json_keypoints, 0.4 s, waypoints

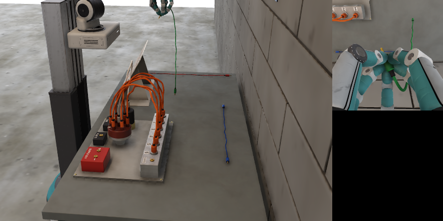R 445 -127 516, 7 -3 -100, 82 56 4, 12, tips 0 -15 144, 12 -3 145, 10 11 143, -8 10 143, -10 -2 146. Base. Camera 636 -1882 832, -9 90 -42, 100 10 0
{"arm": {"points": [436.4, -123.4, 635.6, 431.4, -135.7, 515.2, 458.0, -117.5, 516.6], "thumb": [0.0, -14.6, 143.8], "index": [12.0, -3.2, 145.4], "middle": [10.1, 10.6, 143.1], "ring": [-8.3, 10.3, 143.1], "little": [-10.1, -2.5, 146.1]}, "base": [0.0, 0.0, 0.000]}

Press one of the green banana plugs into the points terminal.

{"arm": {"points": [414.6, -156.3, 664.6, 423.2, -168.8, 545.2, 437.6, -155.0, 546.4], "thumb": [0.0, -9.6, 140.8], "index": [-16.0, 5.0, 123.4], "middle": [-10.9, -3.4, 126.1], "ring": [12.6, -4.7, 125.1], "little": [20.9, 8.5, 118.1]}}
